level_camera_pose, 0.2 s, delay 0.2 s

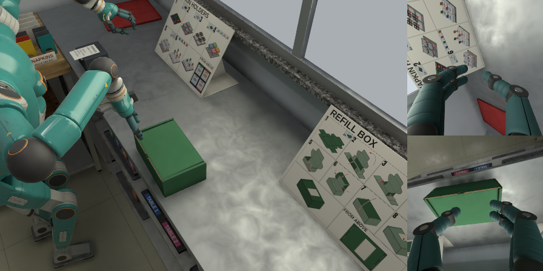R -210 771 782, 22 97 9, -39 0 92, 53, tips 0 -36 146, 12 34 147, -12 34 147. L -316 763 1370, 62 75 25, -76 64 -3, 26, tips 0 22 145, 12 -21 147, -12 -21 146. Base. Camera 948, 0 72 70, 100 0 0
R448693445522597509461500592053t500500500i500500500m500500500 L421691592562575525424564497026t500500500i500500500m500500500 B500500500

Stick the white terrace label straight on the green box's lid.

R447693445522597509461500592053t500499500i500501500 L421691592562574525424565497026m500501500 B441497525
